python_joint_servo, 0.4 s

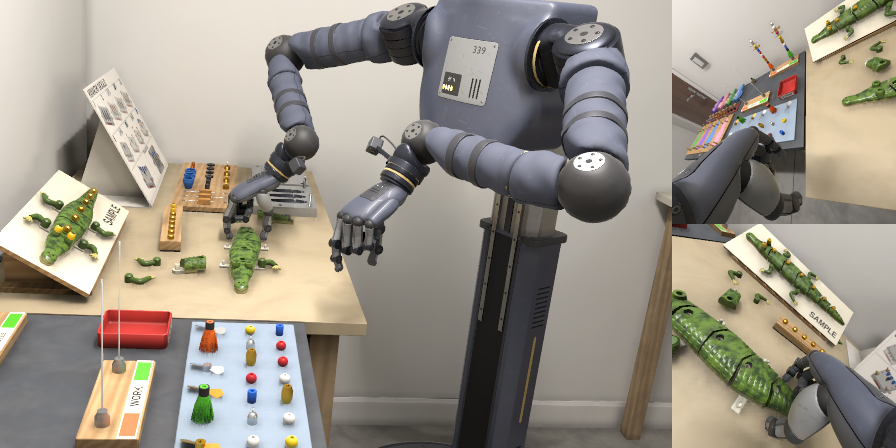R joints 55 69 -103 127 10 -73 111, 387 -308 18, 0 0 -100, 90 -44 0, 35, tips 16 12 124, 15 81 125, 6 43 73, -10 41 62, -21 40 56. L joints 57 41 -87 130 21 -90 88, 420 100 103, 0 0 -100, -100 0 0, 34, tips 15 -13 124, 15 -80 125, 6 -43 74, -10 -41 66, -21 -39 60. Torso joints 795. Base. Camera 1177 1020 527, -58 -76 -29, -81 59 9
right.servo_j([0.955, 1.204, -1.802, 2.219, 0.170, -1.266, 1.935])
right.gripper.move(0.035)
right.move_thumb(0.016, 0.012, 0.124)
right.move_index(0.015, 0.081, 0.125)
right.move_middle(0.006, 0.043, 0.073)
right.move_ring(-0.010, 0.041, 0.062)
right.move_little(-0.021, 0.040, 0.056)
left.servo_j([0.990, 0.709, -1.526, 2.270, 0.374, -1.572, 1.533])
left.gripper.move(0.034)
left.move_thumb(0.015, -0.013, 0.124)
left.move_index(0.015, -0.080, 0.125)
left.move_middle(0.006, -0.043, 0.074)
left.move_ring(-0.010, -0.041, 0.066)
left.move_little(-0.021, -0.039, 0.060)
torso.move(0.795)
base.move(0.000, 0.000, 0.000)

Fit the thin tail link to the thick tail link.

right.servo_j([1.025, 1.259, -1.765, 2.281, 0.247, -1.220, 1.779])
right.gripper.move(0.028)
right.move_thumb(0.015, 0.016, 0.124)
right.move_index(0.015, 0.078, 0.125)
right.move_ring(-0.010, 0.041, 0.066)
right.move_little(-0.022, 0.040, 0.059)
left.servo_j([0.990, 0.708, -1.526, 2.269, 0.374, -1.571, 1.532])
left.move_thumb(0.015, -0.012, 0.124)
left.move_middle(0.006, -0.044, 0.073)
left.move_little(-0.022, -0.039, 0.059)
